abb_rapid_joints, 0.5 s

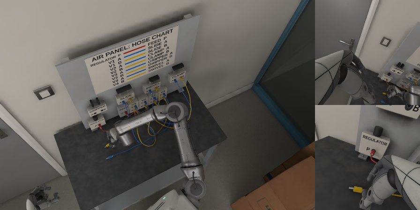R joints 108 53 -111 102 -114 44 -70, 658 -93 32, 7 33 -94, 97 -26 -2, 13, tips 16 30 122, 18 72 124, 7 47 80, -11 43 71. L joints 99 110 -61 108 -53 60 -115, 463 279 448, 15 -80 -59, -97 -24 8, 13, tips 16 -30 122, 18 -72 123, 7 -47 80, -11 -43 71. Torso joints 524. Base. Camera 10 137 1598, 36 -35 -87, -66 -75 2
T_ROB_R: MoveAbsJ [108.3,52.9,-111.0,102.3,-114.3,43.5,-69.8], vmax, fine, tool0;
T_ROB_R: g_MoveTo 13.2;
T_ROB_R: Set_thumb [16.3,30.0,122.5];
T_ROB_R: Set_index [17.7,71.6,123.5];
T_ROB_R: Set_middle [6.5,47.2,80.3];
T_ROB_R: Set_ring [-10.6,43.1,71.1];
T_ROB_L: MoveAbsJ [99.2,110.0,-61.0,108.1,-52.8,60.2,-115.5], vmax, fine, tool0;
T_ROB_L: g_MoveTo 13.1;
T_ROB_L: Set_thumb [16.2,-29.9,122.5];
T_ROB_L: Set_index [18.1,-71.6,123.4];
T_ROB_L: Set_middle [7.0,-46.8,79.8];
T_ROB_L: Set_ring [-10.9,-43.4,71.0];
Set_torso [524.4];
Set_base [0.0,0.0,0.0];

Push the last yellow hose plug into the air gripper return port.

T_ROB_R: MoveAbsJ [108.6,52.1,-110.5,103.4,-115.3,46.8,-65.4], vmax, fine, tool0;
T_ROB_R: g_MoveTo 13.4;
T_ROB_R: Set_thumb [16.6,29.1,121.9];
T_ROB_R: Set_index [17.2,71.8,124.3];
T_ROB_R: Set_middle [6.4,46.6,79.8];
T_ROB_L: g_MoveTo 13.0;
T_ROB_L: Set_thumb [16.5,-29.8,122.5];
T_ROB_L: Set_middle [7.0,-46.9,79.3];
T_ROB_L: Set_ring [-11.0,-44.2,70.5];
Set_base [0.2,-0.1,0.0];
